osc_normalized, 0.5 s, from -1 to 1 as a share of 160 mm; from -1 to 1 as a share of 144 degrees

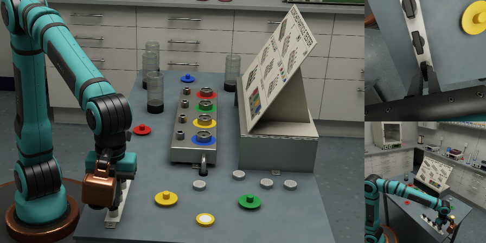R 625 -222 48, 0 -1 -100, 85 53 0, 11. Base. Camera 1331 -956 753, -51 74 -44, 81 58 2

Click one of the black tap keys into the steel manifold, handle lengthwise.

[-0.002, 0.029, 0.214, 0.000, 0.000, 0.000, 1.00, 0.000, 0.000, 0.000]
